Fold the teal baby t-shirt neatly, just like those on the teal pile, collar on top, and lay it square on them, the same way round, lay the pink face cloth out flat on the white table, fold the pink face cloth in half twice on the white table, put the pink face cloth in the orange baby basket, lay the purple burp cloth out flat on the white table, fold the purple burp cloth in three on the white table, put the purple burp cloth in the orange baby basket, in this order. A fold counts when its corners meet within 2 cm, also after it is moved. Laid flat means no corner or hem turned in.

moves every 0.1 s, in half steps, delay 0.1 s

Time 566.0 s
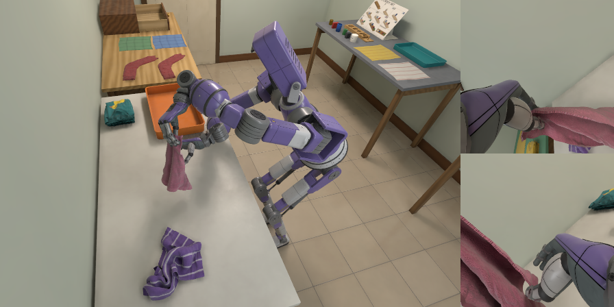C546 R461713443461538416409500542040t514519625i521574626m504574625r487575622e507721543 L465669425523581447574521563000t515457625i521445627m503450626r487453621e531644422

R502484489500506500500
R500486488500506500500
R499488490
R498490492500502500500
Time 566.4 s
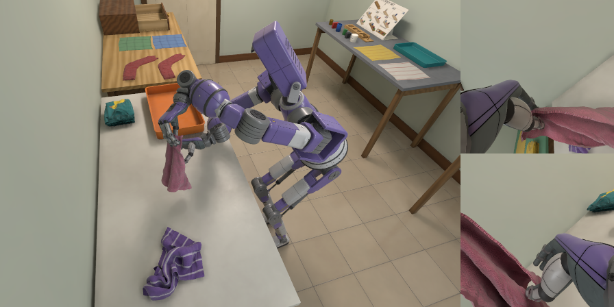C546 R461710441458538417411500545040t514519625i521574626m504574625r487575622e506721539 L465669425523581447574521563000t515457625i521445627m503450626r487453621e531644422

R498494492e495492490
R496498488e495492490
R493500488
R489500488
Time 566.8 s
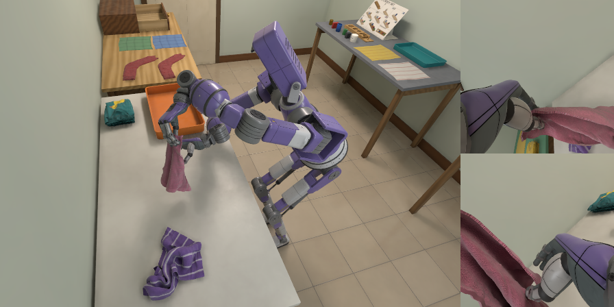C546 R461709438458538418411500546040t514519625i521574626m504574625r487575622e505719536 L465669425523581447574521563000t515457625i521445627m503450626r487453621e531644422

R486500489
R485500490
R484500492
R484502495
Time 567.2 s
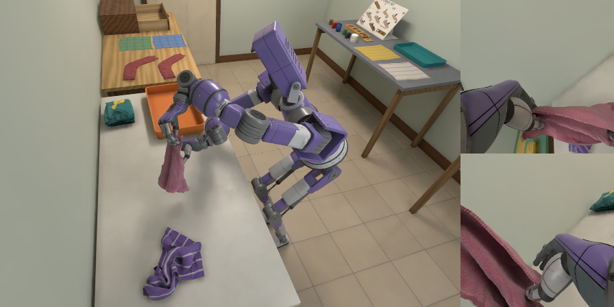C546 R458709436458538418411500546040t514519625i521574626m504574625r487575622e505719534 L465669425523581447574521563000t515457625i521445627m503450626r487453621e531644422

R485506497
R487508498
R489508498
R491506499
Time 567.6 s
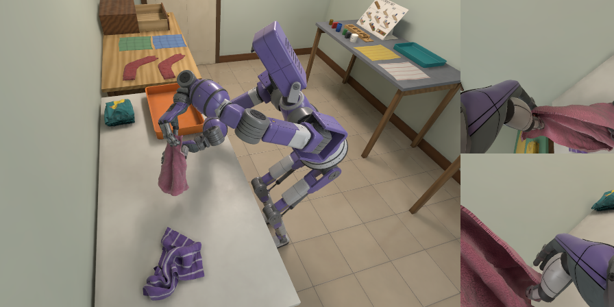C546 R455710436458538418411500546040t514519625i521574626m504574625r487575622e505718533 L464669425523581447574521563000t515457625i521445627m503450626r487453621e531644422

R494504498
R496502499
hold
hold
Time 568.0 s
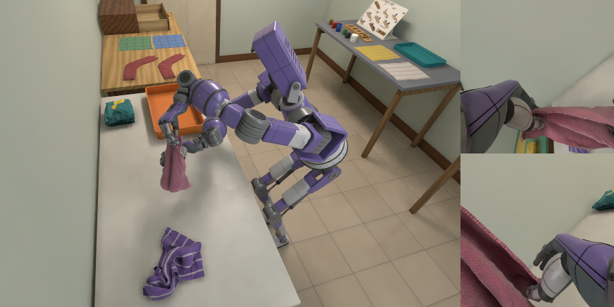C546 R454711435458538418411500546040t514519625i521574626m504574625r487575622e505719533 L465669425523581447574521563000t515457625i521445627m503450626r487453621e531644422

hold
hold
hold
hold
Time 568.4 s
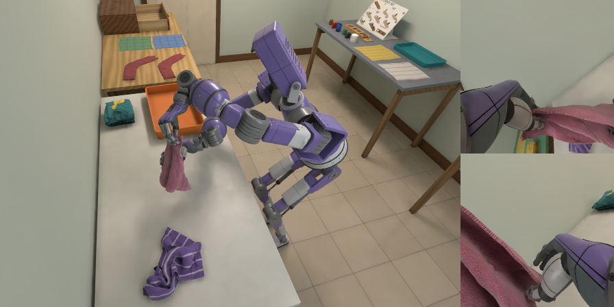C546 R453711435458538418411500546040t514519625i521574626m504574625r487575622e505719533 L465669425523581447574521563000t515457625i521445627m503450626r487453621e531644422

hold
hold
hold
hold
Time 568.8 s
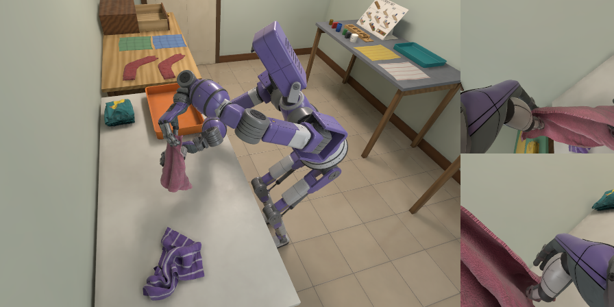C546 R454711435458538418411500546040t514519625i521574626m504574625r487575622e505719533 L465669425523581447574521563000t515457625i521445627m503450626r487453621e531644422

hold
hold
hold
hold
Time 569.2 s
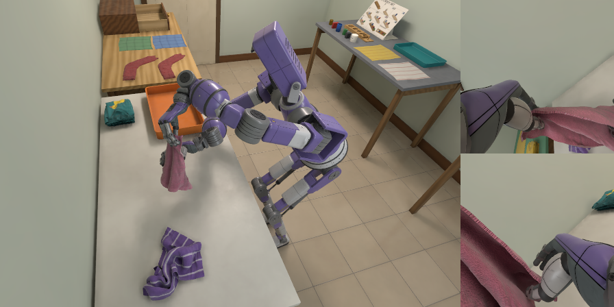C546 R454711435458538418411500546040t514519625i521574626m504574625r487575622e505719533 L465669425523581447574521563000t515457625i521445627m503450626r487453621e531644422

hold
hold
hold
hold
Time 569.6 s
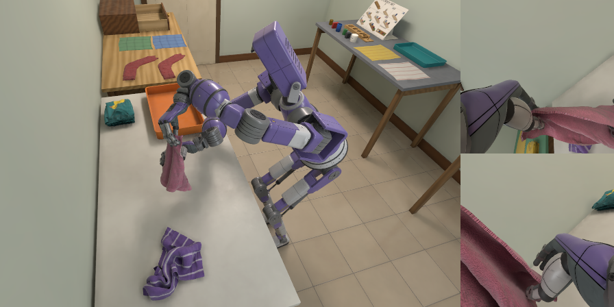C546 R454711435458538418411500546040t514519625i521574626m504574625r487575622e505719533 L465669425523581447574521563000t515457625i521445627m503450626r487453621e531644422

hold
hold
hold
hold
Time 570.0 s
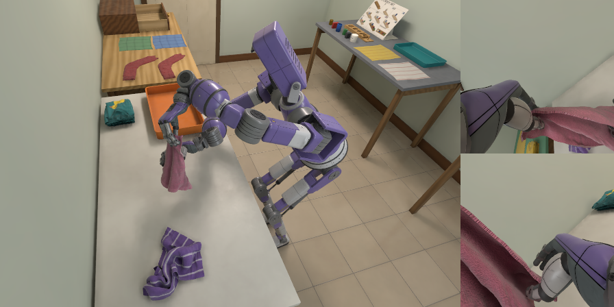C546 R454711435458538418411500546040t514519625i521574626m504574625r487575622e505719533 L465669425523581447574521563000t515457625i521445627m503450626r487453621e531644422

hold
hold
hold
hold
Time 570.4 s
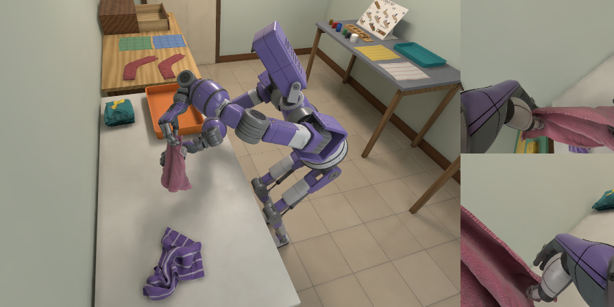C546 R454711435458538418411500546040t514519625i521574626m504574625r487575622e505719533 L465669425523581447574521563000t515457625i521445627m503450626r487453621e531644422

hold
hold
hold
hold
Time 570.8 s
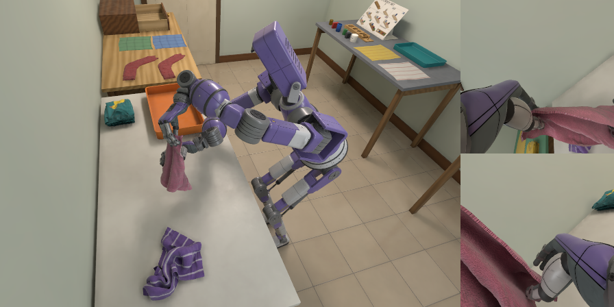C546 R454711435458538418411500546040t514519625i521574626m504574625r487575622e505719533 L465669425523581447574521563000t515457625i521445627m503450626r487453621e531644422

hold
R499506502500502500500
R498512503e499500504
R498514503
R496512502
R499508502
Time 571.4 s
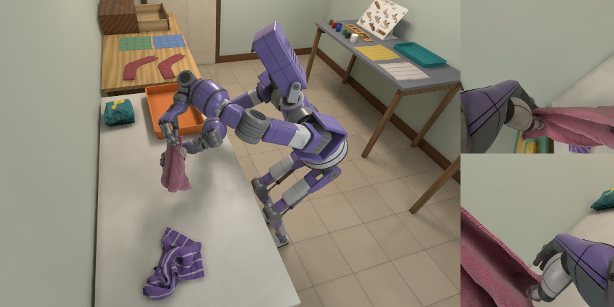C546 R453713436457537418411500547040t514519625i521574626m504574625r487575622e505719534 L465669425523581447574521563000t515457625i521445627m503450626r487453621e531644422

hold
R500500500
hold
hold
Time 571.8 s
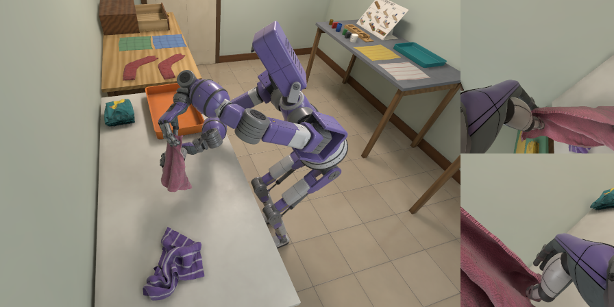C546 R453714436457538418411500547040t514519625i521574626m504574625r487575622e505719534 L465669425523581447574521563000t515457625i521445627m503450626r487453621e531644422

hold
hold
hold
hold
hold
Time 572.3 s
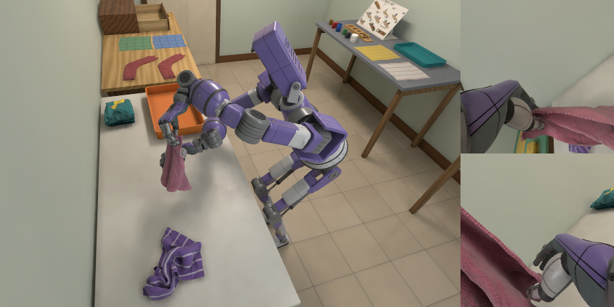C546 R453714436457538418411500546040t514519625i521574626m504574625r487575622e505719534 L465669425523581447574521563000t515457625i521445627m503450626r487453621e531644422

hold
R503500499t501508500i500494500m500495500r500494500
R504500498
R504500498t500508500i500493500m500495500r500494500
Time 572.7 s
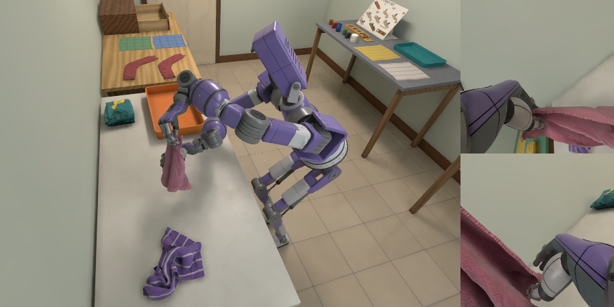C546 R453714436457538418411500546034t515523625i521572626m504572625r487572622e505719534 L464669425523581447574521563000t515457625i521445627m503450626r487453621e531644422

R504500498t500507500i500493500m500495500r500494500
R504500498i500493500m500495500r500494500
R504500498t500505500i500493500m500495500r500494500
R504500498t500506500i500493500m500495500r500494500
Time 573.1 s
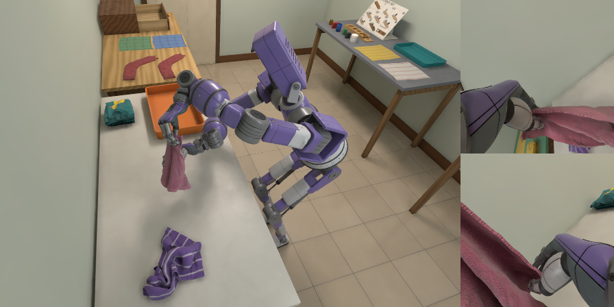C546 R454714435457538418411500546018t515531625i521563626m504566625r487564622e506719533 L465669425523581447574521563000t515457625i521445627m503450626r487453621e531644422

R504500498t500506500i500493500m500495500r500494500
R504500498t500506500i500493500m500495500r500494500
Rt500506499i500493499m500495500r500494500
Rt500507499i500493499m500495500r500494500
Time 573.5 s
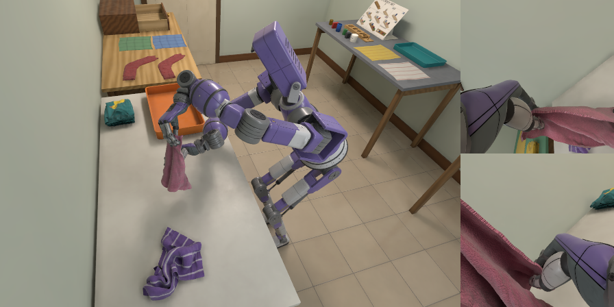C546 R455714435457538418411500546004t515538625i521555626m504559626r487557622e506720533 L465669425523581447574521563000t515457625i521445627m503450626r487453621e531644422

Rt500507499i500493498m500494499r500494500
Rt500508499i500493498m500494500r500494499
Rt500503499i499496499m500494500r500494499
Rm500493499
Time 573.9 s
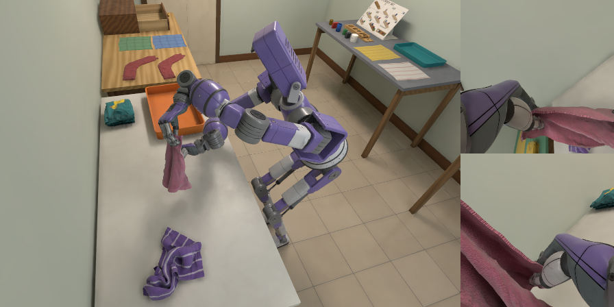C546 R455714435457538418411500546001t515538626i522553626m504555627r487550622e506720533 L465669425523581447574521563000t515457625i521445627m503450626r487453621e531644422

Rm500492499
R501500498t501518494i499490496m501495497
Rt503531487i498483493m501493495
Rt504541480i498478489m501490493
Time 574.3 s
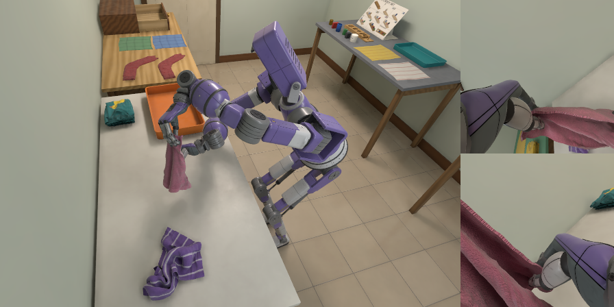C546 R455714435457538418411500546000t515537626i521551626m504552627r487547621e506720533 L465669425523581447574521563000t515457625i521445627m503450626r487453621e531644422

hold
Ri493480490
Rt505535482i496478489
Rt505535482i497477489
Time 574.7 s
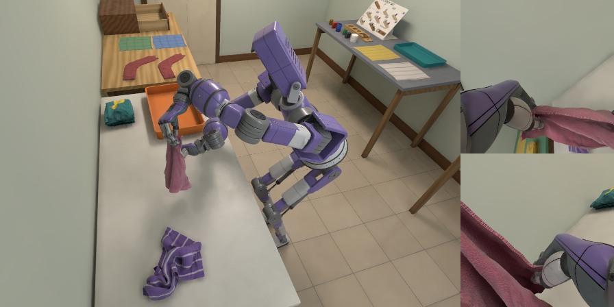C546 R455714435457538418411500546000t514542624i522552626m502550625r487547621e506720533 L465669425523581447574521563000t515457625i521445627m503450626r487453621e531644422

hold
hold
hold
hold
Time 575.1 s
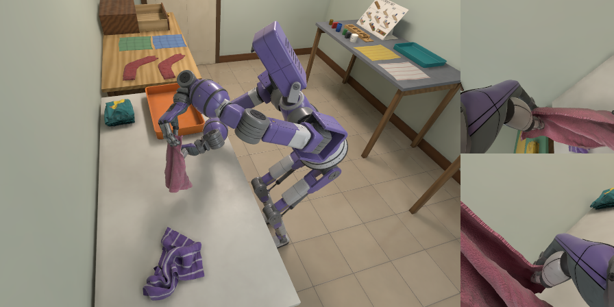C546 R455714435457538418411500546000t514542625i522553626m502550625r487547621e506720533 L465669425523581447574521563000t515457625i521445627m503450626r487453621e531644422

hold
hold
hold
hold
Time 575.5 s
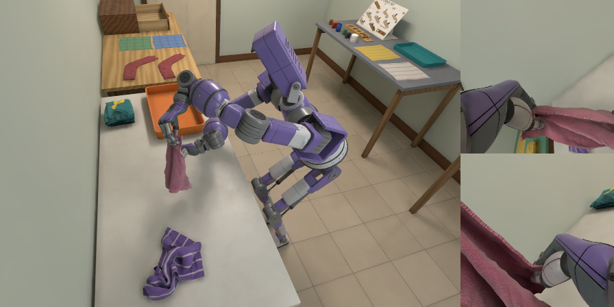C546 R455714435457538418411500546000t514542625i522553626m502550625r487547621e506720533 L465669425523581447574521563000t515457625i521445627m503450626r487453621e531644422

hold
hold
hold
hold
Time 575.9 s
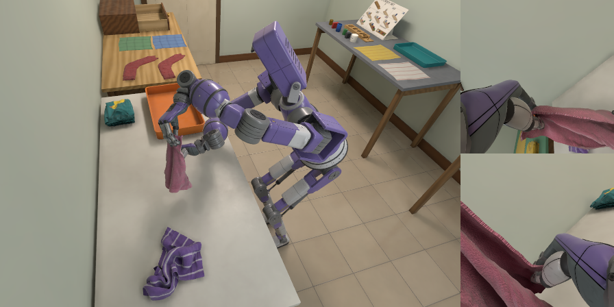C546 R455714435457538418411500546000t514542625i522553626m502550625r487547621e506720533 L465669425523581447574521563000t515457625i521445627m503450626r487453621e531644422

hold
hold
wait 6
R498498506501498498500 L500500500500502500500
R495496511505496496500 L500502500501504503500
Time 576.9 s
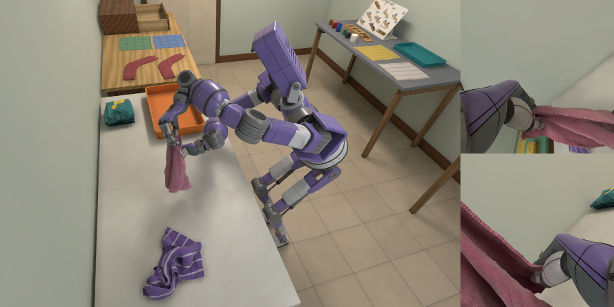C546 R455714435457538418411500546000t514542625i522553626m502550625r487547621e506720533 L465669425523581447574521563000t515457625i521445627m503450626r487453621e531644422

R492494519509494497500 L500502500504504505500
R490492522513492499500 L500502500506506506500
R487490527516488498500e482470536 L498502499506508506500
R484486532518488498500 L497504498506510509500e510496478
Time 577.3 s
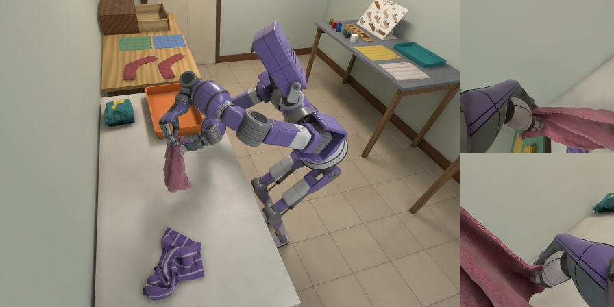C546 R453713439462544419409498542000t514542625i522553626m502550625r487547621e504718536 L464669425518583448576522561000t515457625i521445627m503450626r487453621e532645419

R484486532518488498500 L496504499506510509500
R485486531518488498500 L497504498506508509500
R485486531518488498500 L496506499507508507500
R483486530520488499500 L494506498506510509500
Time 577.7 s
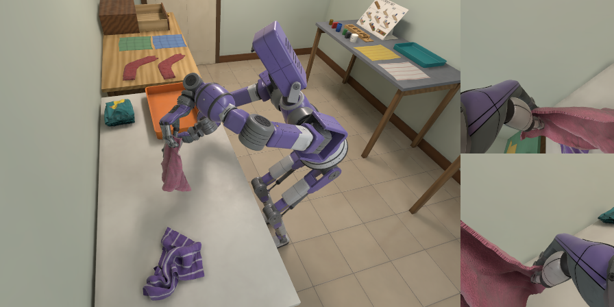C546 R451710445469555422406495533000t514543625i522553626m502550625r487547621e501711544 L463670425509586450579524557000t515457625i521445627m503450626r487453621e534644414

R483486527520488499500 L494506498506510509500
R484486525519488500500 L492504497506508509500
R484484525519488500500 L492504497507508507500
R484484525519490503500 L492506497507510507500
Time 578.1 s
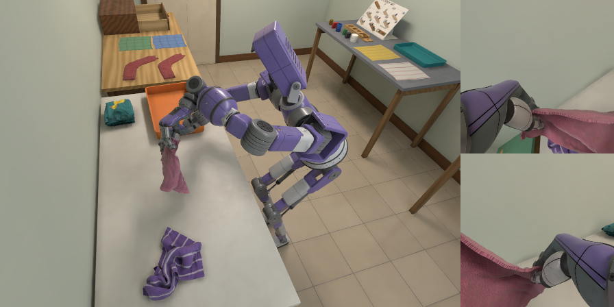C546 R447708451476566428403491524000t514543624i522553626m502550625r487547621e498704549 L461672425501589454581527553000t515457625i521445627m503450626r487453621e536646410

R486484522519490503500 L492506497506510509500
R486484522519490503500 L492506497506510509500
R484484521519490503500e493466515 L489506498506510509500
R484484521518490505500e493468510 L491506496506510509500
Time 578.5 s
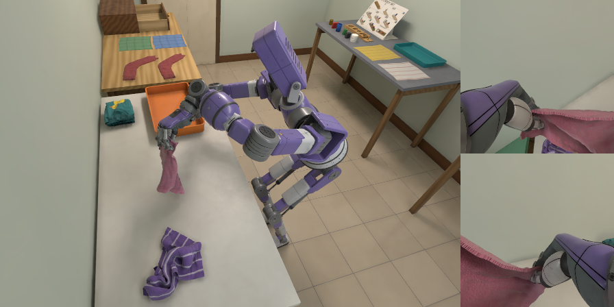C546 R444705456479575437402486516000t514543624i522553626m502550625r487547621e497698552 L459673425492591459583529548000t515457625i521445627m503450626r487453621e538648406

R485484519518490505500e495470508 L491506496506508506500
R485484516518492505500 L491506496506508506500
R485482516518492505500 L489506498506510509500
R485482516517492506500 L489506498506510509500
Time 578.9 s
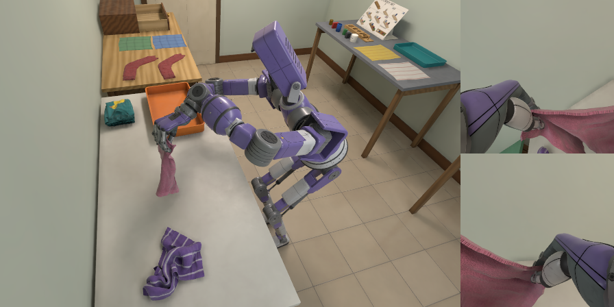C546 R441702460481582446402481507000t514543624i522553626m502551625r487547621e496692554 L457674424485592463584531544000t515457625i521445627m503450626r487453621e539650402

R486480515517492506500 L488506497505510508500
R484480513517492506500 L485506497505510508500
R481480514518494509500 L484508495505508508500
R482482512518494509500 L484508495507508507500
